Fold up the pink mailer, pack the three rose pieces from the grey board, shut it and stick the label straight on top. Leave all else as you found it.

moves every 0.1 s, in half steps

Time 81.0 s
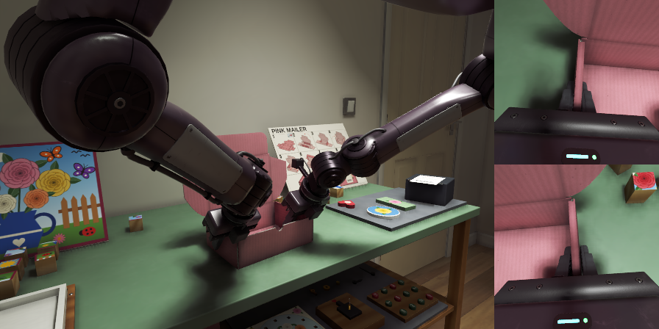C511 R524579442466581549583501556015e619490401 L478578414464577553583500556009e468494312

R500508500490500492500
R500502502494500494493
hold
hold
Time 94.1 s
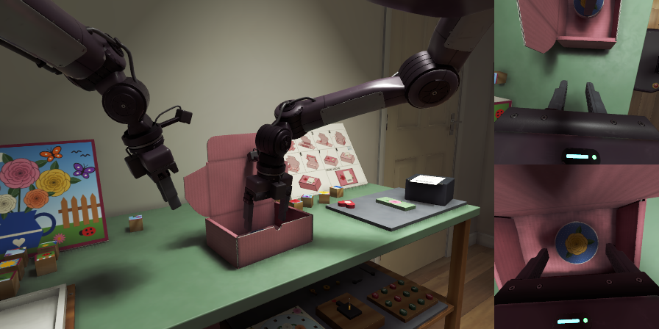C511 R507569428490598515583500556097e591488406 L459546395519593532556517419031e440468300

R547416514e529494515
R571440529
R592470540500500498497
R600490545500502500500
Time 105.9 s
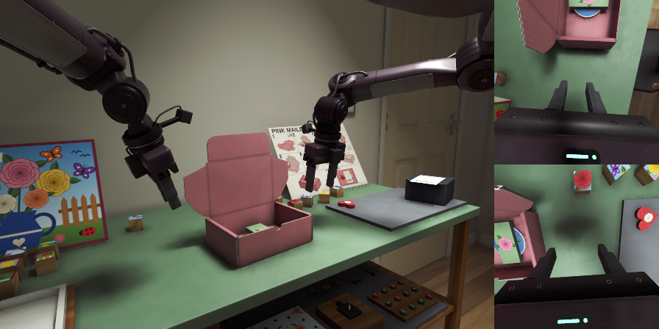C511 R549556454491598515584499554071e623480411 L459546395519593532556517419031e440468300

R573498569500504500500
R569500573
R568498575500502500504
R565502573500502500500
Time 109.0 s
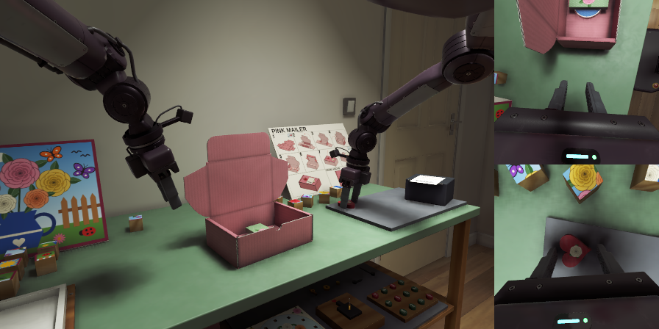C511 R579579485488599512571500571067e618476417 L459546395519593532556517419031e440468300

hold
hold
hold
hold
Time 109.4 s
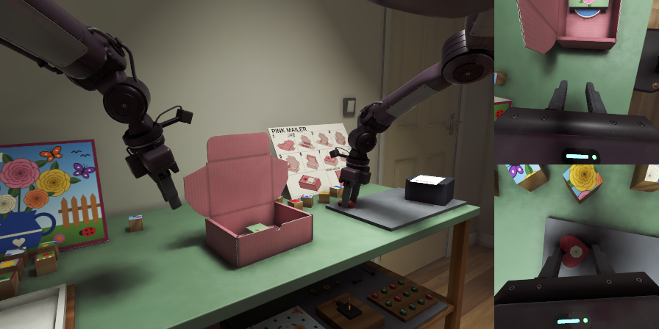C511 R578579485488599512570500571049e618476417 L459546395519593532556517419031e440468300

R502494498
R500482498
R500466496
R502442496500502500500
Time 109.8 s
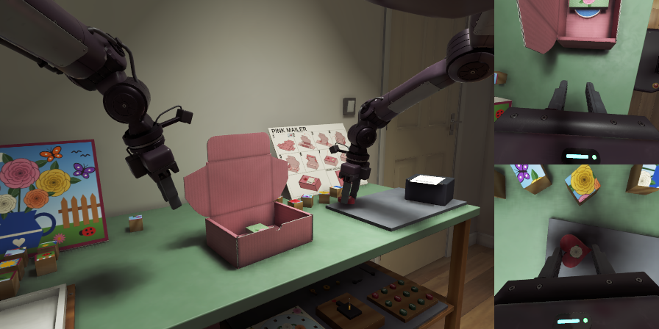C511 R578574485488599512571500571049e621475417 L459546395519593532556517419031e440468300

R498420492
R481414475500504500500e536478502
R460422454500506500500
R443450435500508500500
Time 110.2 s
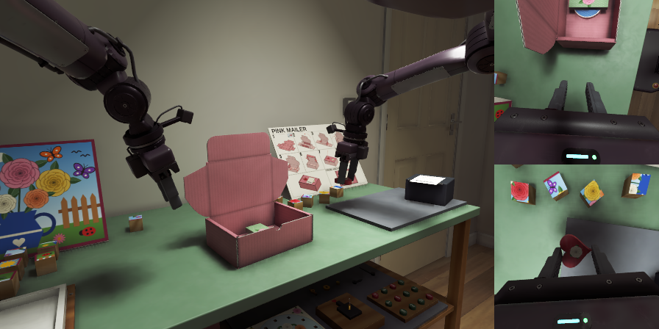C511 R572557478488598513573500568049e630471416 L459546395519593532556517419031e440468300

R430480423498508500500
R424494419498508500500
R422498419500508500500
R424500421500510500500
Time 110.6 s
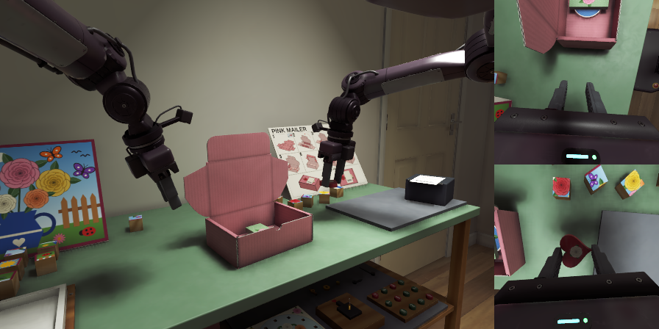C511 R556556461489598514578500563049e628476413 L459546395519593532556517419031e440468300

R420500424500510500500
R419500428500508500500
R415500434500506500500
R411498438500506500500
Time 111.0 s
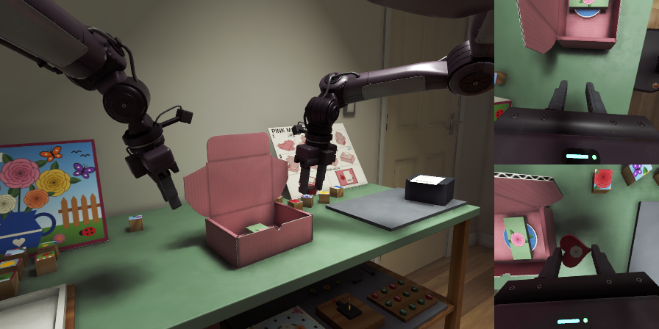C511 R537556446490598514582500558049e617482411 L459546395519593532556517419031e440468300

R409500440498506500500
R409502442
R411502442
R417504446502500502500e428504491
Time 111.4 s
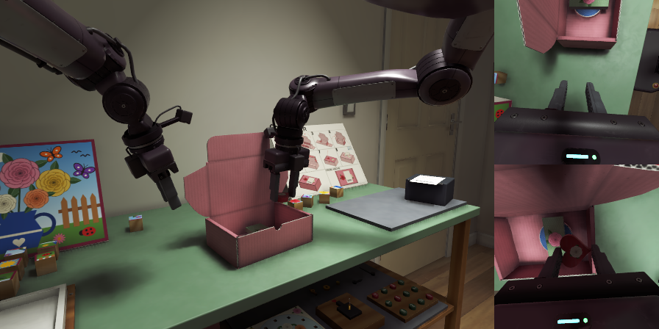C511 R516557433491599514583500556049e600487409 L459546395519593532556517419031e440468300

R428510455
R449516474
R473518489
R492510498
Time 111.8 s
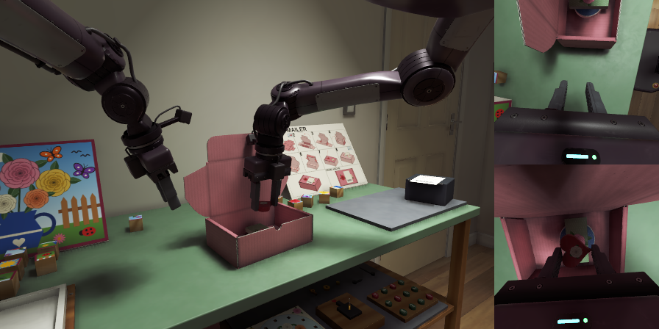C511 R506561429490598514583500556049e590487407 L458546395519593532556517419031e440468300

hold
hold
hold
hold
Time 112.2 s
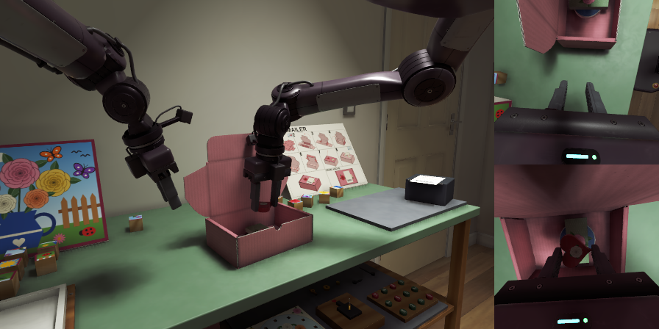C511 R506561429490598514583500556049e590487407 L459546395519593532556517419031e440468300

hold
R504500500
hold
hold
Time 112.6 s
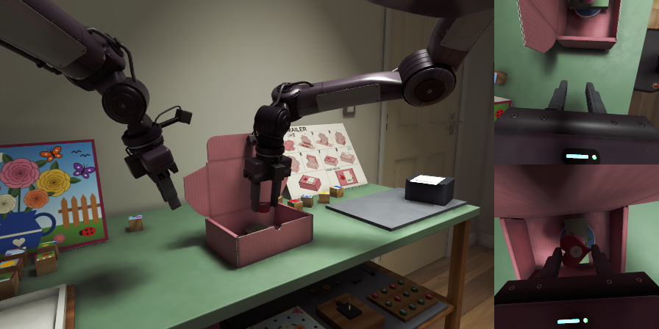C511 R506561429490598514583500556049e590487407 L459546395519593532556517419031e440468300

hold
R502508500
R504522500
R504536500
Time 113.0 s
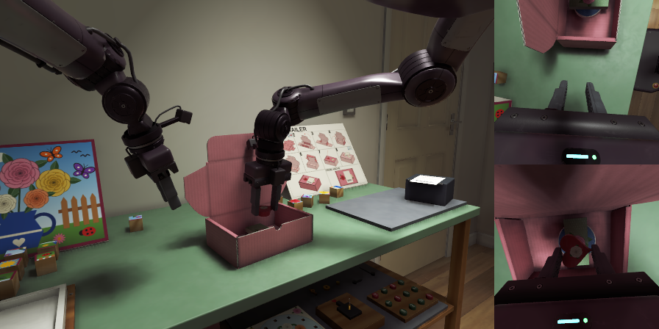C511 R506565429490598514583500556049e590487407 L459546395519593532556517419031e440468300

R504548500
R502544498500500500500
R502534498
R502526500
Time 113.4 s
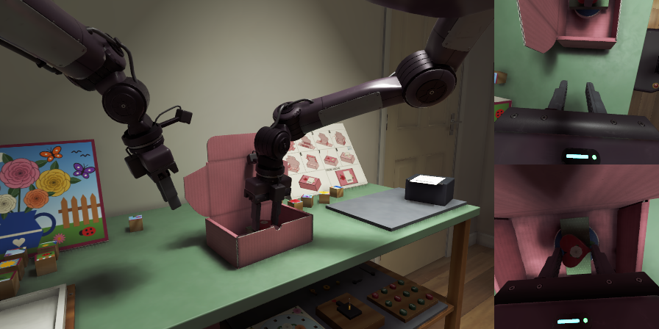C511 R506574429491599514583500556049e589488406 L459546395519593532556517419031e440468300

R504518500500500500510
R504508498
hold
hold
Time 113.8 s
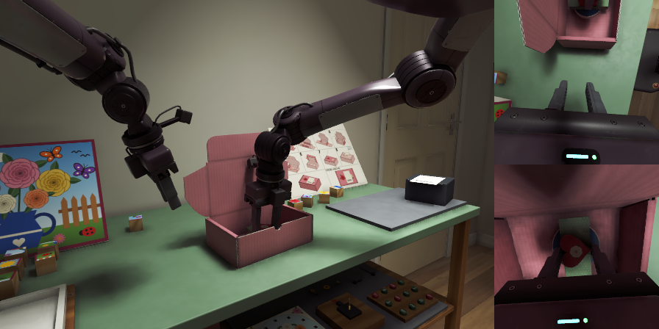C511 R507576429491599514583500556057e588488406 L459546395519593532556517419031e440468300

hold
hold
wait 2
R502490500 L504496500
R502480500 L504494504498500502500
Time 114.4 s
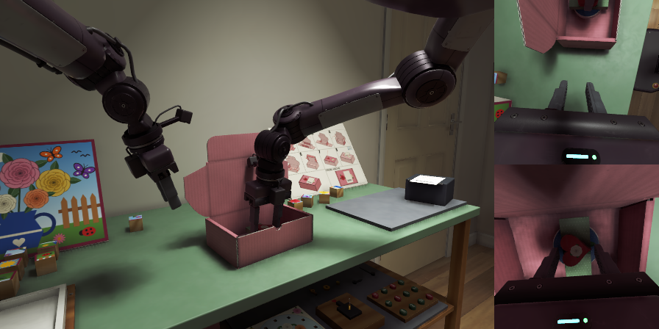C511 R506574429491599514583500556059e589488406 L459546395519593532556517419031e440468300

R504466498 L504490508496500502500
R506454496500498500496 L504488510496500500500
R510440500500496500500e506492510 L507486512496500500500
R514430503500492500491e509490514 L507482514496500500500
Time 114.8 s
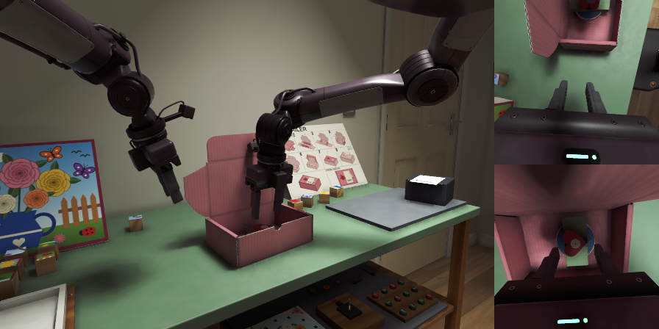C511 R508563429490599514581500558059e591487407 L459543398519594529555514418031e440468304

R525428511500476502500 L509478518494500500500
R539434518500460502489 L509476522494500500500
R549446528500446502500 L511474526494500500500
R558454533500436502495e554460544 L511470526494500500500e498486550
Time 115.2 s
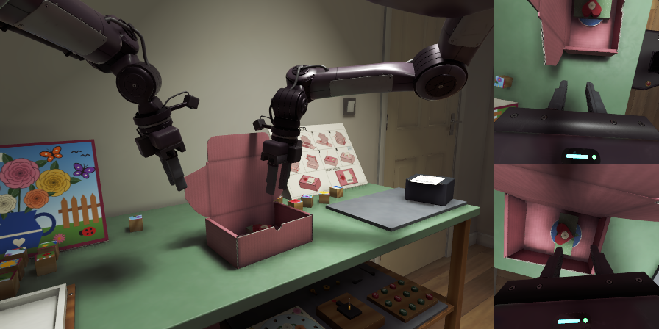C511 R516550434484598510558501582041e599484412 L461538403519595525555511417031e440468311

R562460535500428502500e561436559 L509470528494500500500e494474554
R562464537500422502495e561418561 L509470530494500500500e495472556
R558462539500420502500e551416554 L509474532492500500500e499472558
R552458542498422502496e534420542 L510478534494500500500e503472560
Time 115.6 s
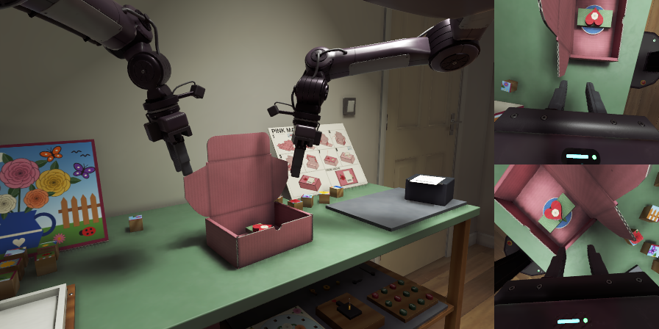C511 R529542442480598500502501600032e613468424 L463532410519596520556506417031e439462322

R536452546498426502500e510420540 L507486532494500500500e507472556
R516450551500430504500e484424537 L505492528494500500500e508474552
R492454554500440502500e455438532 L503498526496500500500e510480548
R474462551500450502500e433448525 L503502522496500500500e512486541
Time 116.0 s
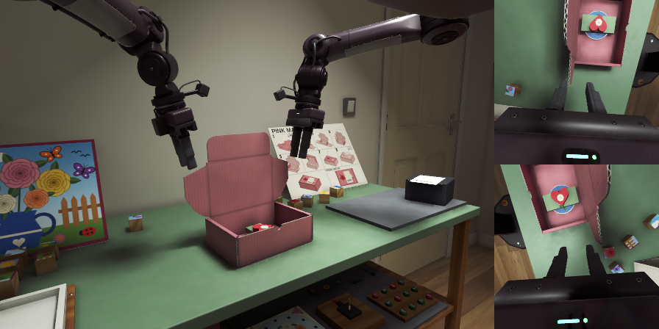C511 R530532454480597489454501589032e612452432 L464531417519597516555503417031e440456332

R462480540500466502500e427466515 L503504516496500500500e512488536
R461498528502484500500e432480507 L500506510496498500500e511488530
R473508513502494500500e448488502 L502504506e507490526
R484508505e464492502 L502502502498500500500e507490520
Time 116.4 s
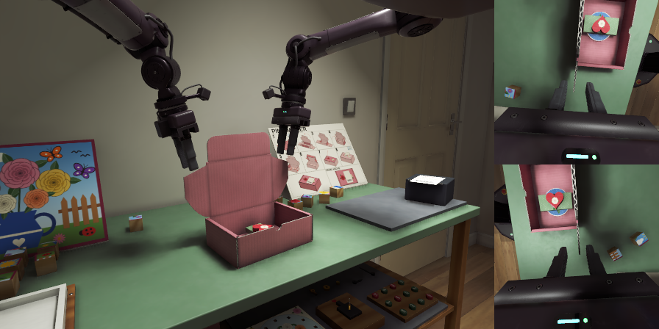C511 R523532460482597487444500583032e600446434 L464533420519597513556500417031e442454338

hold
R500500498
hold
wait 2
R502498498
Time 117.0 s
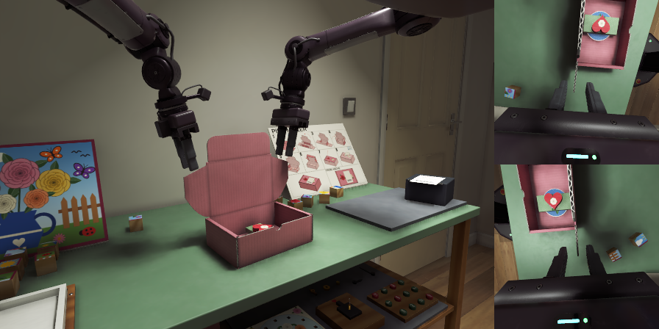C511 R522533460481597487444500583032e598446434 L464533420519597513556500417031e442453339

hold
hold
hold
R500506496500500500495 L502504498496500504496
R498514494500500498492 L502512498494500508493e513492529
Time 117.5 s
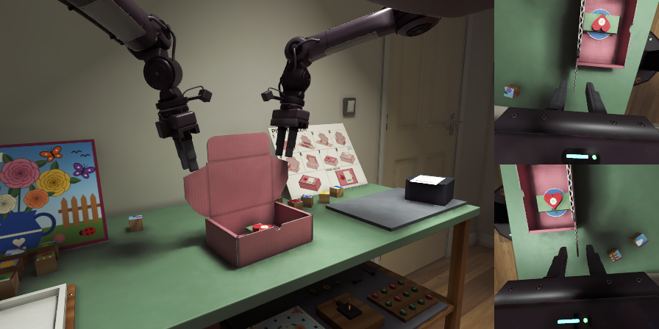C511 R522534460482597487444500583032e598446434 L464534420517598511556500417031e443453340

R494524492 L502522500492500510500
R492530492498500500500 L502530502490500510500
R494528492 L502526500490500510500
R498518494500500500476 L500516498492500510476
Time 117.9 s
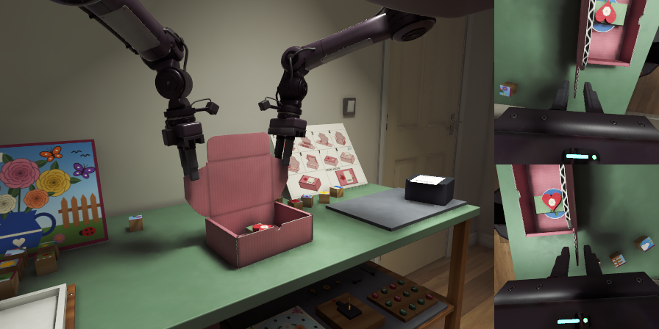C511 R520540459482597486444502583017e594449433 L464539421509599504556498417017e447453346

R500508496 L500506498
hold
hold
R502498496500502500500 L502500496500498500500
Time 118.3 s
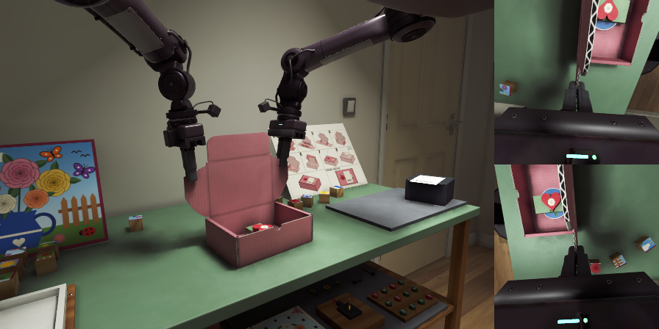C511 R520540459482597486444501583002e594449433 L464540421508600503556499417002e448453347

R504498492500514500500 L504500494500486500500e500496504
R505498488500530500500 L508500490500470500500
R507498482500548498500 L513500485500452500500e494494494
R507500478500564498500 L519500483500436500500e492494490
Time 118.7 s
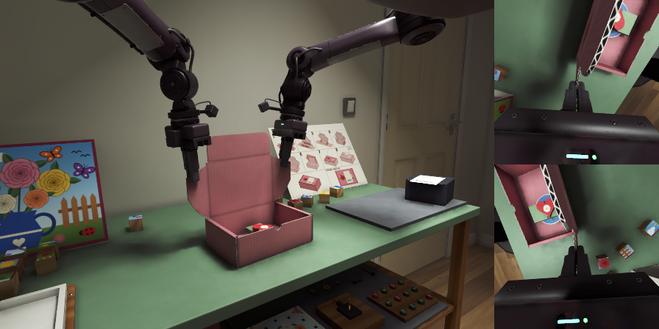C511 R521540457479598492469501595002e599451433 L466540419506600505577499436002e446452346

R505500472500580498500 L525500483500420502500e498508494
R501500468500592498500 L529500487500408502500e502506500
R495500468500596498500 L532502491500404500500e508502510
R491500468500594498500 L534502496500404500500e513498519
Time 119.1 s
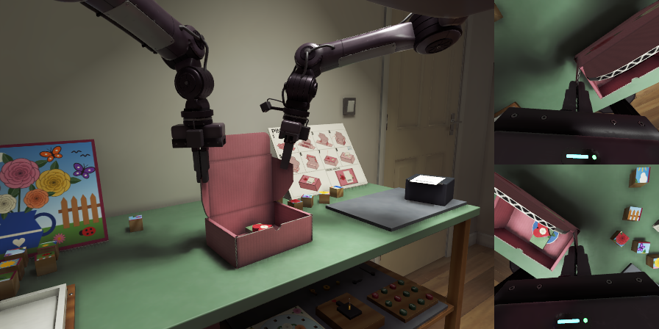C511 R521540451479598508538500593002e607457430 L472540416500600508600500500002e446453344

R487502469502590500500 L534502498502408502500e515496523
R487504469504586504500 L532504499506414504500e515502517
R490506466511574512500 L532508495516424505500e508514502
R498512466517558519500 L530512489527442511500e501526486
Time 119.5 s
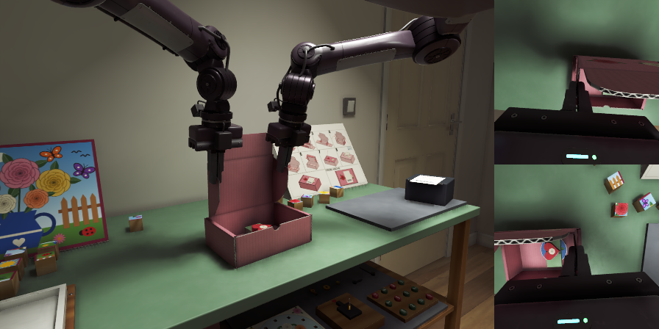C511 R519541445483595527584500554002e605463428 L479541416490598514582500558002e447453346

R506516466523532523500 L525518479531468515500e497536472
R513520467529510523500 L521522475533488519500
R515522471531500521500e552492496 L519524473531498521500
R513522475527500519500e530474509 L517524477527500519500
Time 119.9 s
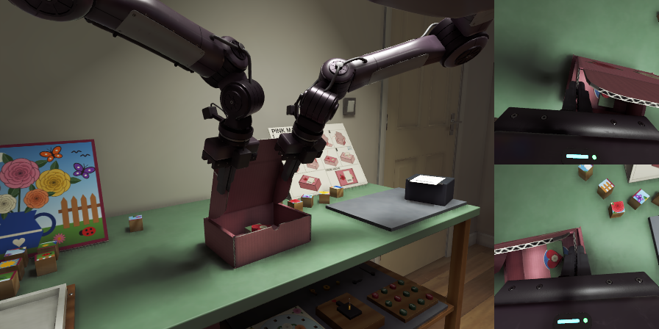C511 R522545439471582549589504546002e616465425 L483546411474590536576496565002e446460339

R509524480525498517500e507468516 L513522483525500517500
R509524480523498517500e481470519 L513522483525500517500
R511524479523498517500 L513522483525502517500
R511524479523498515500 L513522485523502517500
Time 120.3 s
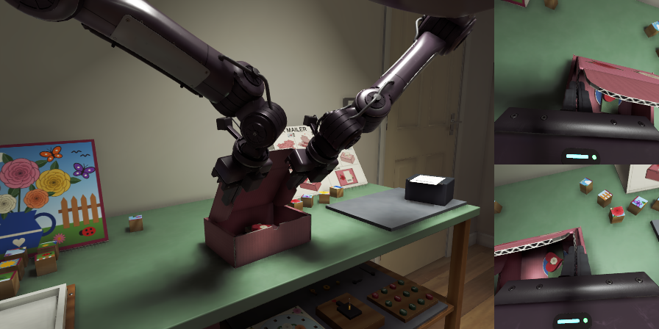C511 R524550435461567563588507547002e612458429 L485551408463576553577493564002e445460338

R509524484523498513500 L509522488521502515500
R507526488523498513500e410516494 L508522490521500515500e526488547
R503526488521498513500e447554472 L506522490521500513500e536496548
R505526488521498513500e484586455 L505522488521500513500
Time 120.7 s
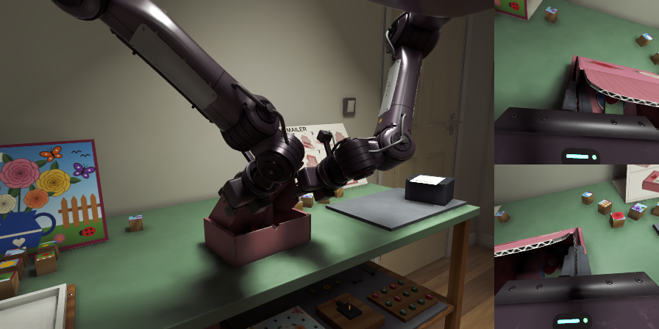C511 R525555433454550574587510548002e593462428 L487556406455561565578491562002e451457349

R509524488521498511500e500588448 L508520490519500513500
R510522490519498511500e500572448 L506520490517500513500
R503522488517500511500e504562450 L504520492517500511500
R499520488517500511522e541572438 L502518494517498511522
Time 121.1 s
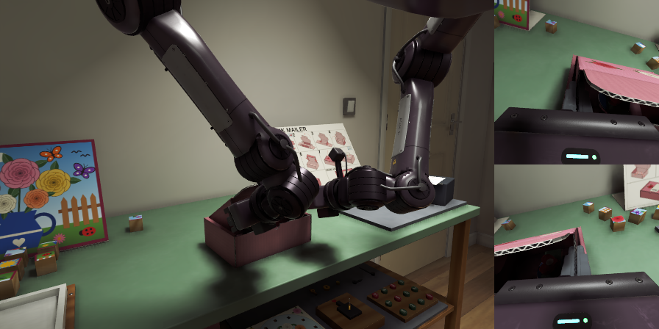C511 R526559432450533580586511550002e592479416 L487560404449546573579490561002e463460358

R504514492512498505500e554554449 L504510496510498508500
Re531520479 L506502500504500502500
R502502498
hold
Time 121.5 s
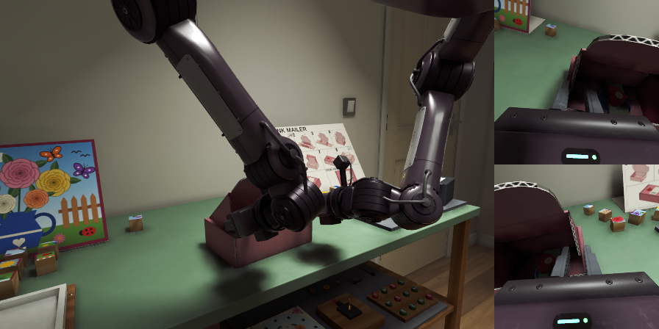C511 R527561431449530581586510551024e599487409 L488561405448542575579490561024e468463360

R496498500500500500500
L498498496
R504496494498500498500 L500498494494502500500
R508496490494498496500 L504496492488504503500
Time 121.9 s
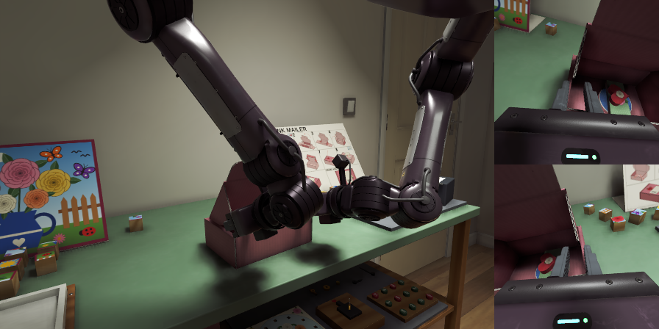C511 R527561431449531580586510551024e599486409 L488561404449545573579492560024e467462360

R511494483490492490500e535480520 L507494486480504503500
R517488475487484485500e557470529 L511490481472506501506
R525478473491472478500e578454536 L509486476464508502500
R533470472497458472503e598440536 L507484468458510504521
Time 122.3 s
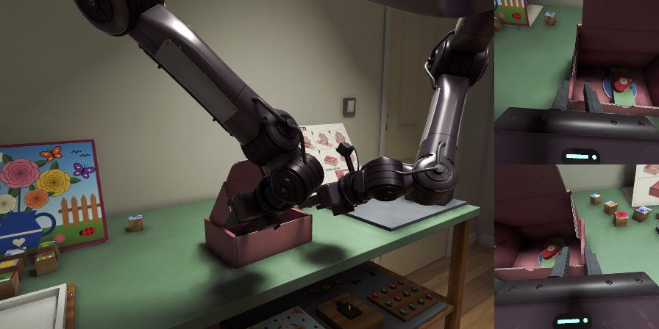C511 R532557426442545568577503563024e611480415 L490559400451560564582508556031e458461354

R537460480513448477500e611436521 L496482464456512504500
R540452494530438489504e612438503 L480482465452512504521e443530399
R536448504540432498500e606434491 L463486476454522504500e448508416
R529444511544428504506e592432490 L449494488460538500515e454454466
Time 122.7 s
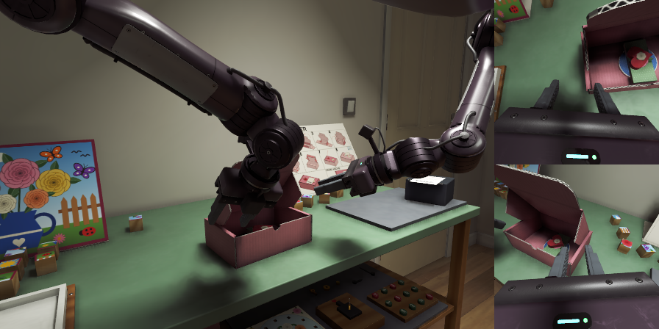C511 R540547425419537545540479589030e635466417 L485556393458578546589527536066e446464335

R515446511540430504500e566438493 L458498510472554495500e454412496
R501450512534436504500e540448500 L469504523481566489500e460400496
R490452510530440507500 L477504529487572485514
R482452507530436507500 L481502531489580482500e472448467
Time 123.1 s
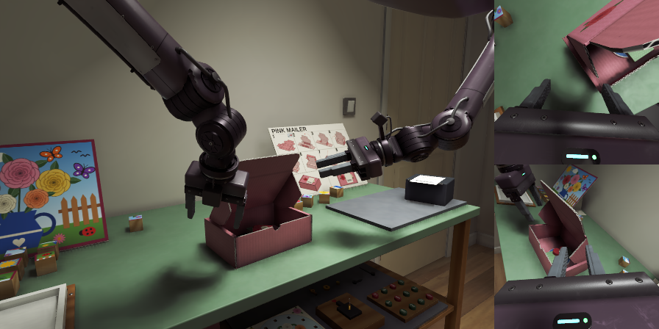C511 R539536428404526510497456590030e645454417 L478557399489587548596521484087e437445334

R476452505530432505500 L485502533489588482503e478490449
R476458507528436501503 L489504529489586482500e490512466
R480466507524446497500e475472525 L491504522489578484500
R486476505518462495500 L495502516491566486500
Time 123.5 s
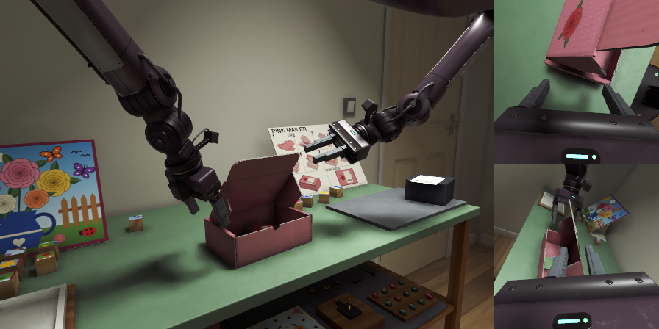C511 R534527430408527473462440571033e642446422 L475558405527590535570507429090e435444329

R494484502512478497500 L499498512493552488500
R498492500506490498500 L502498504496530492500
hold
hold
